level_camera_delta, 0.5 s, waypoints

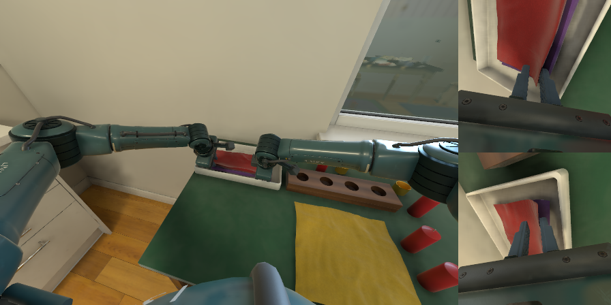R 130 441 439, 13 88 47, -24 48 -84, 19. L -62 440 496, 13 87 47, -23 49 -84, 18. Base. Camera 482, 0 62 78, 100 0 0

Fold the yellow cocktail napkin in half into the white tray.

R495469478493499502500 L495469478492501502500 B500500500
